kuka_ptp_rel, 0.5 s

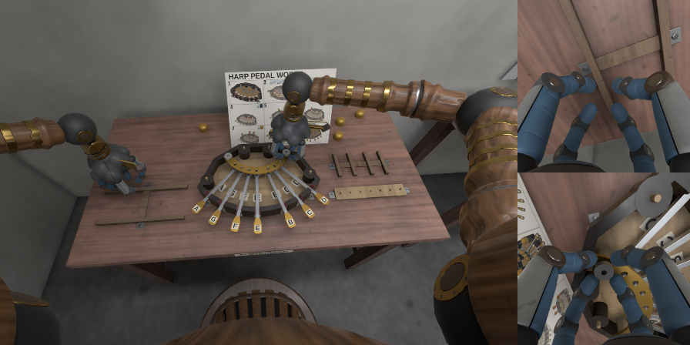R joints 43 78 -102 109 74 -83 -55, 622 -147 114, 0 0 -100, -54 84 0, 33, tips 0 -27 179, 27 0 179, 0 26 179, -26 0 179. L joints 69 94 -121 114 -100 59 -110, 553 422 78, 0 -1 -100, -91 -41 0, 38, tips 0 29 179, 29 0 179, -1 -29 178, -28 0 179. Torso joints 408. Base. Head -4 58. Camera 106 -4 818, 52 -4 -85, -8 -100 0

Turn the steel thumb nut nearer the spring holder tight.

R: PTP_REL {A1 -1.27, A2 3.74, A3 -3.01, A4 -0.23, A5 2.50, A6 3.72, A7 -51.56}
R: GRIP(33.1)
L: PTP_REL {A1 -0.06, A2 -0.15, A3 -0.14, A4 -0.11, A5 -0.17, A6 -0.08, A7 0.04}
SET_torso({t1 1.9})
